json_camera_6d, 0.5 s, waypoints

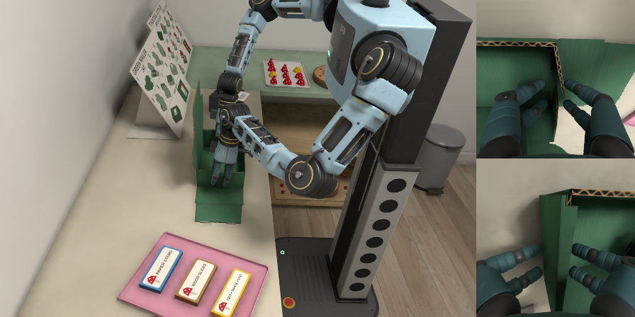R -60 -47 1358, -15 94 32, 5 33 -94, 37, tips 19 -26 111, 19 26 111, -19 26 111, -19 -26 110. L -56 59 1175, -21 80 56, 1 57 -82, 27, tips 19 20 131, 19 -23 132, -19 -20 131, -19 20 131. Base. Camera 1558, 5 -80 -60
{"right": {"position": [-0.060, -0.047, 1.358], "rotation": [0.987, 0.129, 0.093, 0.046, 0.328, -0.944], "gripper": 0.037, "thumb": [0.019, -0.026, 0.111], "index": [0.019, 0.026, 0.111], "middle": [-0.019, 0.026, 0.111], "ring": [-0.019, -0.026, 0.110]}, "left": {"position": [-0.056, 0.059, 1.175], "rotation": [0.977, 0.171, 0.126, 0.006, 0.571, -0.821], "gripper": 0.027, "thumb": [0.019, 0.020, 0.131], "index": [0.019, -0.023, 0.132], "middle": [-0.019, -0.020, 0.131], "ring": [-0.019, 0.020, 0.131]}, "base": [0.000, 0.000, 0.000]}

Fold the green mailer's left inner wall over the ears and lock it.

{"right": {"position": [-0.057, -0.044, 1.356], "rotation": [0.999, 0.046, 0.024, 0.003, 0.417, -0.909], "gripper": 0.037, "thumb": [0.019, -0.026, 0.111], "index": [0.019, 0.027, 0.111], "middle": [-0.019, 0.027, 0.110], "ring": [-0.019, -0.026, 0.111]}, "left": {"position": [-0.054, 0.034, 1.119], "rotation": [0.999, 0.042, 0.023, -0.012, 0.679, -0.734], "gripper": 0.030, "thumb": [0.019, 0.023, 0.131], "index": [0.019, -0.023, 0.131], "middle": [-0.019, -0.023, 0.131], "ring": [-0.019, 0.023, 0.131]}, "base": [0.000, 0.000, 0.000]}
